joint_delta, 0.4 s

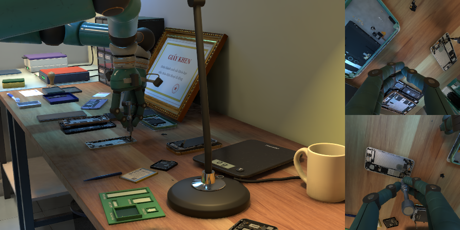R joints 124 53 -100 101 100 -69 53, 507 -96 63, 1 0 -100, 95 31 1, 3, tips 0 -10 145, 12 9 146, -12 12 145. L joints 106 34 -73 59 -79 91 -91, 563 42 38, -28 -12 -95, -70 -65 29, 0, tips 0 6 145, 12 -4 146, -12 -3 146. Torso joints 380. Base. Camera 71 -1256 391, 43 87 -25, 90 -45 -2

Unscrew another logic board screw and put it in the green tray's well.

R498500499499499501500497t500521489i500489495m500478489 L500499500499500500500500t500498499i500502499m500502500 B500500500
